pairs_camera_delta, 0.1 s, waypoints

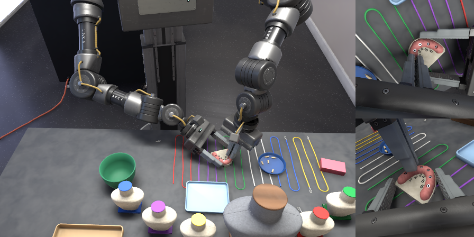R 147 116 945, 79 62 -5, -51 60 -61, 73. L 170 110 921, -17 74 65, -70 -55 45, 4. Camera 759, -2 -72 -69

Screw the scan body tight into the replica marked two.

R: position x=+0 y=+1 z=+0 rotation rx=+0.3 ry=-0.1 rz=+0.3 grip=-12 | L: position x=+0 y=+0 z=+0 rotation rx=-7.1 ry=+29.3 rz=+26.0 grip=-4
